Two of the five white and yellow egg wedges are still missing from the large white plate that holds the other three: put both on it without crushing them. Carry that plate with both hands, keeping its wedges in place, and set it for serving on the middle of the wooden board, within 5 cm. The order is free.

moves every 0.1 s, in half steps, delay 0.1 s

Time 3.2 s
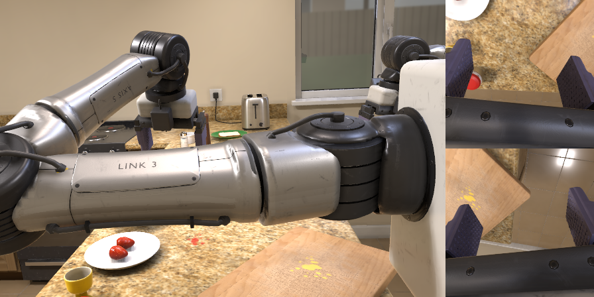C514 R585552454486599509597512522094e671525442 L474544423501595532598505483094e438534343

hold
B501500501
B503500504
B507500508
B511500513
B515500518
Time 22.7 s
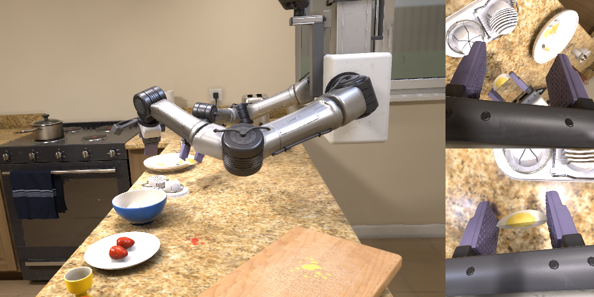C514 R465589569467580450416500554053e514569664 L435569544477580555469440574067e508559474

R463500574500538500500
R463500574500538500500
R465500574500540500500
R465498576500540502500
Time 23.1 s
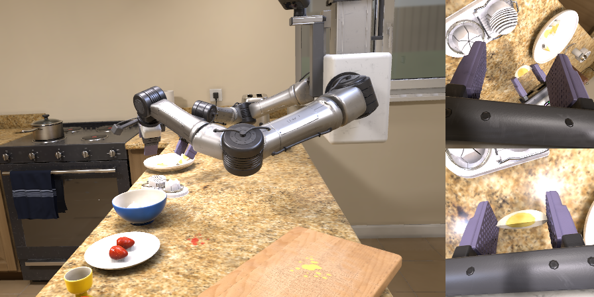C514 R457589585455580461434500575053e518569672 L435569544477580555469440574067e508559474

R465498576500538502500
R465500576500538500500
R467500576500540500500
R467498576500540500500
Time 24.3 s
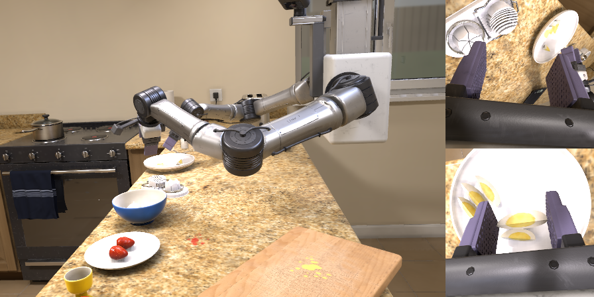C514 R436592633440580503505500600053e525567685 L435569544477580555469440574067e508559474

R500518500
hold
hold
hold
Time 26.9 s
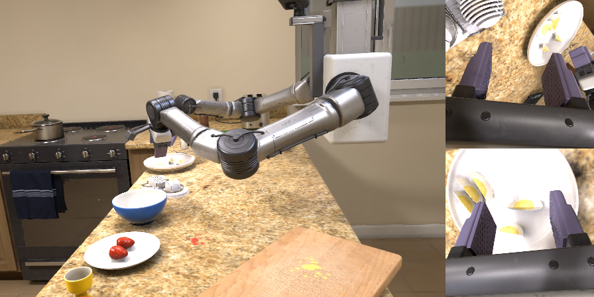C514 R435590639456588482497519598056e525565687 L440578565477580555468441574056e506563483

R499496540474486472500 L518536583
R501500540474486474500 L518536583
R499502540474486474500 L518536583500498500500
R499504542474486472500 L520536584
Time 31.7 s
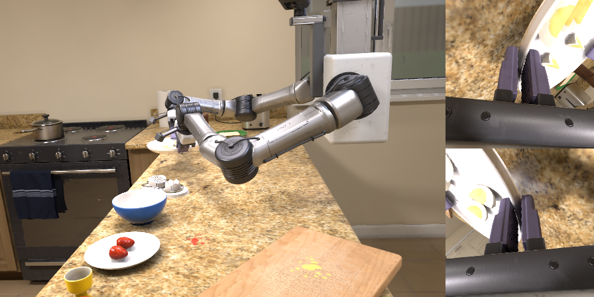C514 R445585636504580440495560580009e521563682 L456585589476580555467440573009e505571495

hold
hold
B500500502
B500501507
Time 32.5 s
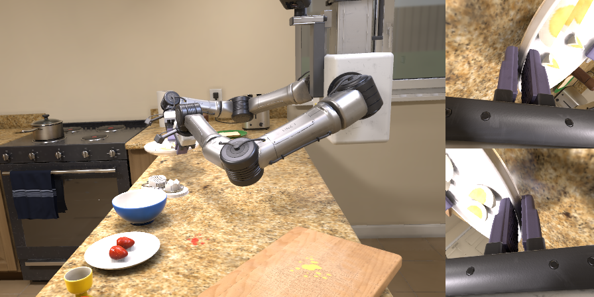C514 R442585628507580441491560580009e517563678 L456585581473580554464440571009e508571491

B500505547
B500506554
B501506560
B501507566
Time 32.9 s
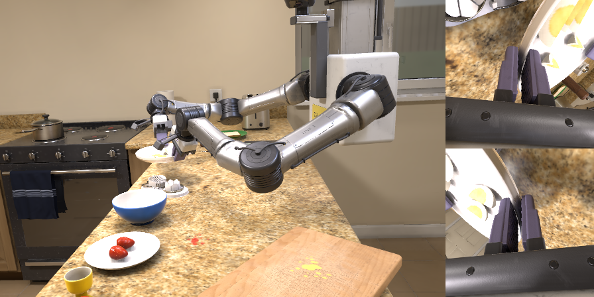C514 R435585602516580442480560577009e504563664 L456585558466580549454440565009e519571477

R498494502 L498496498 B502507571
B502508576
B503508580
B504509582
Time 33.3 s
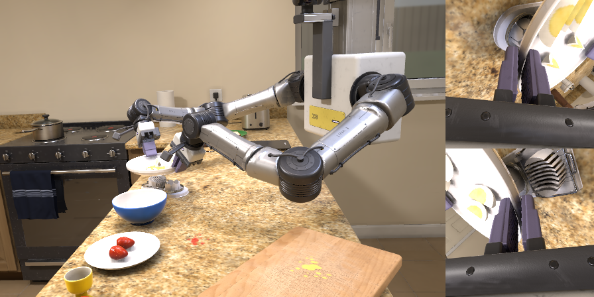C514 R432585563527580447464560572009e487563639 L461585524456580541442440554009e540571459

B504509585
B504509586
B505508587
B506508586
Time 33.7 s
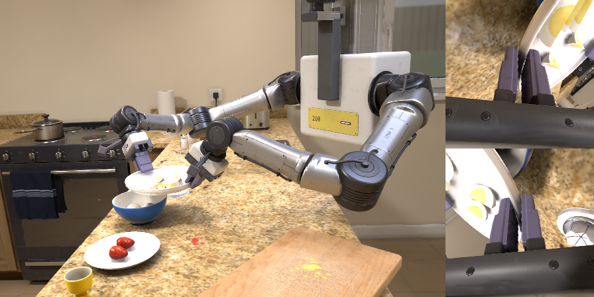C514 R438585517540580455447560560009e473563604 L476585487447580529430440538009e568571443

B507508586
B507507583
B507507581
B506506578
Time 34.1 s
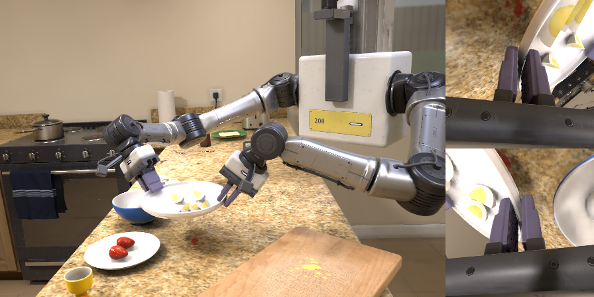C514 R454585474549580466434560546009e466563567 L498585454442580515423440520009e599571434

B506505574
B506504569
B506503563
B506502557
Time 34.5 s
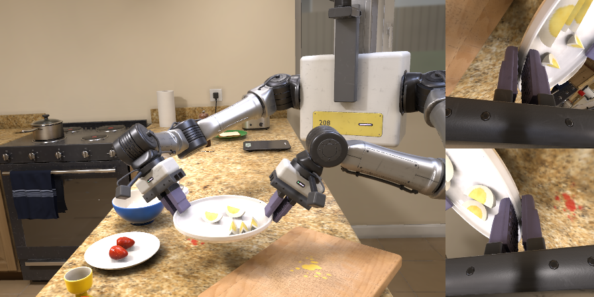C514 R475585442555580477426560531009e468563534 L523585432440580503420440503009e626571433

B505502551
B504502543
B503502536
B502501528
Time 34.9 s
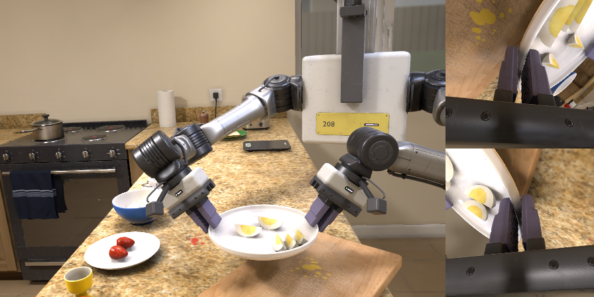C514 R492585423558580485423560520009e472563512 L541585420440580494421440492009e644571436

B502500520
B501500511
hold
hold
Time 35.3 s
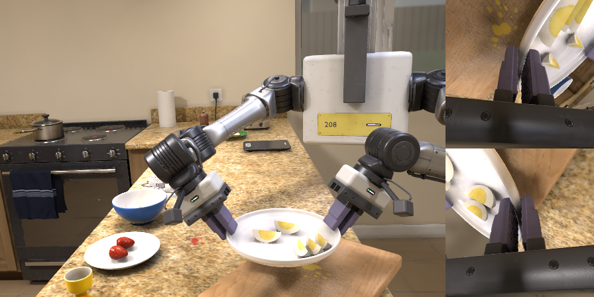C514 R499585417559580488422560516009e475563503 L547585416440580491421440488009e651571438

hold
hold
hold
hold
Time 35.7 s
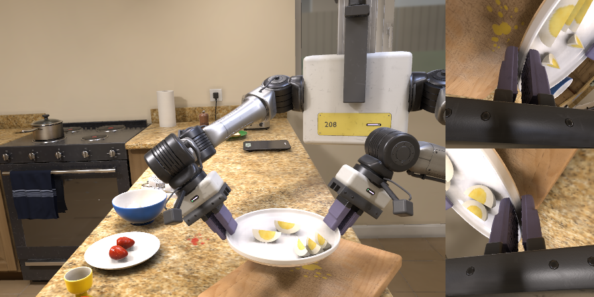C514 R499585417559580488422560516009e475563503 L547585416440580491421440488009e651571438

hold
R508504499500500500500 L508504499
R518510499 L518510499
R534520498 L534520498
R544530497 L544530499
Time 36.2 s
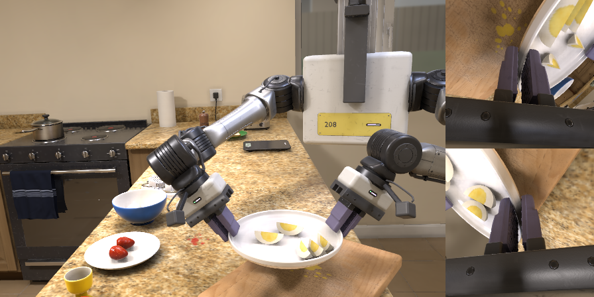C514 R501586417558580488421560516009e475564503 L549586416440580491421440488009e653572438

R546546497 L546544497
R536554499 L538554499
R520548499 L520550499
R506536500 L506536500
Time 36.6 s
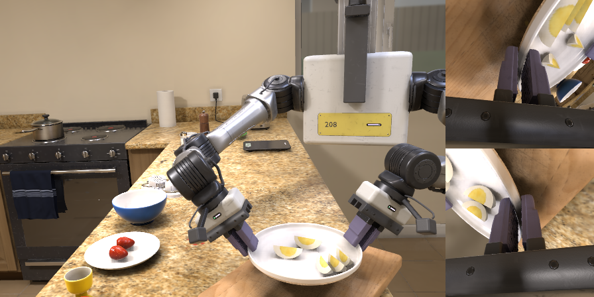C514 R509595417558580488421560516009e478569503 L558595416440580491421440488009e662577441

R500524498 L500524498
R500516498 L500518498
R500508500
hold
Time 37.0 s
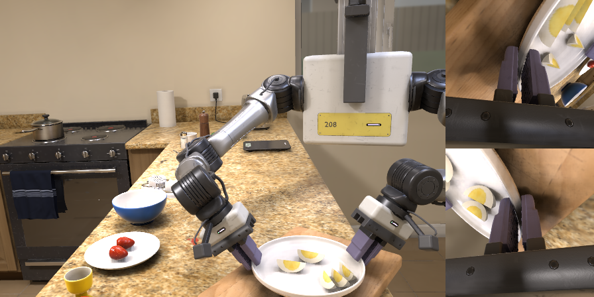C514 R510601417558580488421560516009e479572504 L559601416440580491421440488009e663580443

hold
R500504500500500500515 L500504500500500500515
hold
hold
hold
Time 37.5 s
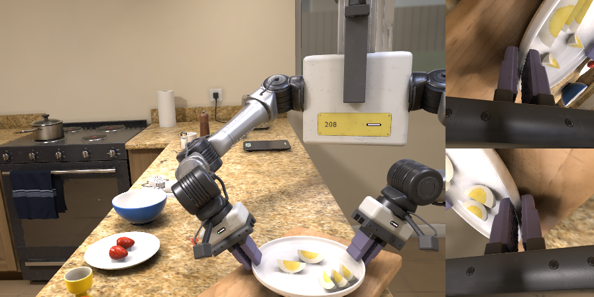C514 R510601417558580488421560516009e479572504 L559601416440580491421439488009e663580443

hold
hold
hold
hold
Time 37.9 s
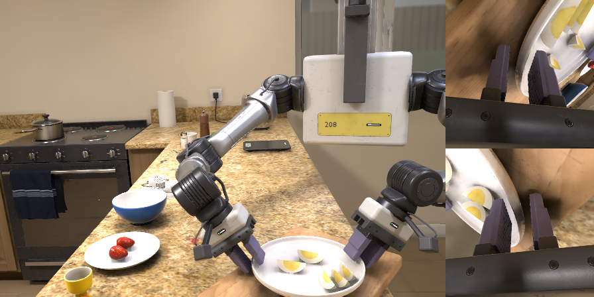C514 R510602417559580488421560516024e479572504 L559602416440580491421440488024e663580443

R498496502 L504496500
R492490501 L508490501
R484478503 L516476501
R478464504 L522462504
R476444504 L526444504
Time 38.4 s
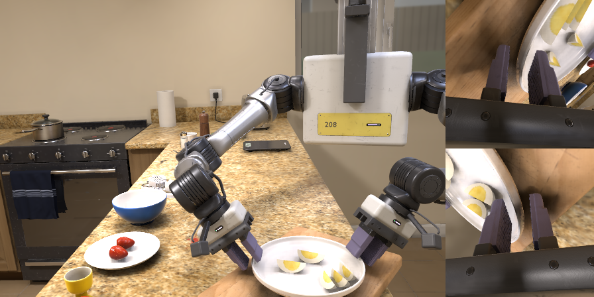C514 R509600417558580488421560516024e478571504 L560599416440580491421440488024e665579443

R476422504 L524424504
R478412502500500500536 L520414503500500500536
R484416503 L514416501
R490434501 L510436501
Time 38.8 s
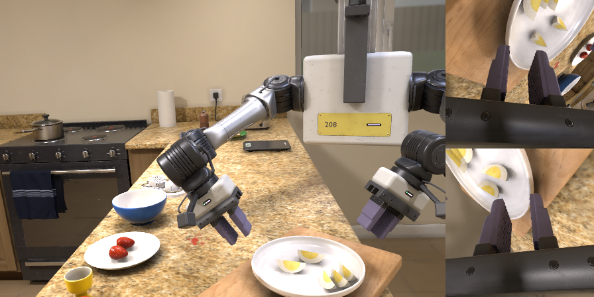C514 R504585418558580488421560516024e475564504 L565585417440579491421439488024e669573440

R494456502 L506456500
R498478502 L504478502
R500492502 L502490502
hold
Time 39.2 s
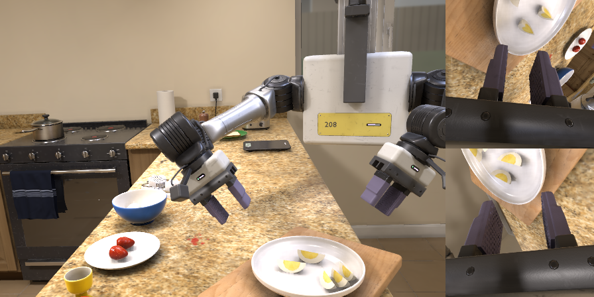C514 R502575419558580488421560516050e474559503 L567575417440580491421439488032e669568438

hold
hold
hold
hold
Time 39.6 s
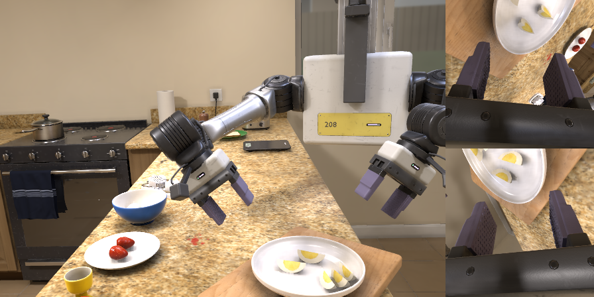C514 R502575419559580488421560516060e474559503 L567574417440580491421439488060e669567438

hold
hold
hold
hold
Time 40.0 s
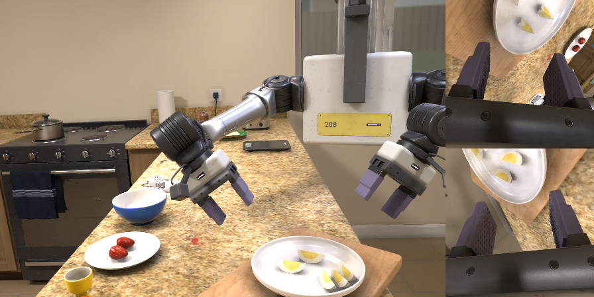C514 R502575419559580488421560516060e474559503 L567574417440580491421439488060e669567438

hold
hold
hold
hold
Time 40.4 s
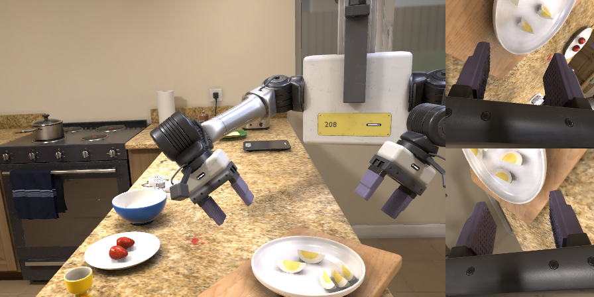C514 R502575419559580488421560516060e474559503 L567574417440580491421439488060e669568438

done
